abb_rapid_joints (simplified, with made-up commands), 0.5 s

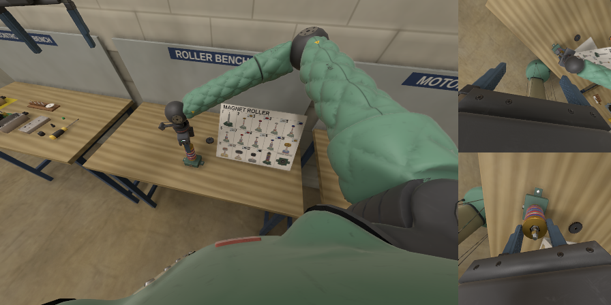R joints 93 25 -113 110 -96 69 2, 656 24 142, 0 -1 -100, 99 -10 0, 47. L joints 121 51 -98 110 -67 98 -121, 686 237 590, 0 0 -100, 0 -100 0, 110. Torso joints 843. Base. Head -18 53. Camera 137 -20 734, 57 -19 -80, -31 -95 0
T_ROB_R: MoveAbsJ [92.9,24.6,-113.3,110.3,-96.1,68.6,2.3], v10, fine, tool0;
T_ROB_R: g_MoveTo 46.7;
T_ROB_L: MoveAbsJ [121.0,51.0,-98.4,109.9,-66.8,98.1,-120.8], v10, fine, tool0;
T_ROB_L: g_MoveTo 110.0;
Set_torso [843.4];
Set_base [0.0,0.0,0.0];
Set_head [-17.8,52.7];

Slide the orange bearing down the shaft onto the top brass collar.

T_ROB_R: MoveAbsJ [93.5,25.5,-113.1,111.0,-95.6,69.0,1.5], v10, fine, tool0;
T_ROB_R: g_MoveTo 61.7;
Set_base [0.2,0.1,0.0];
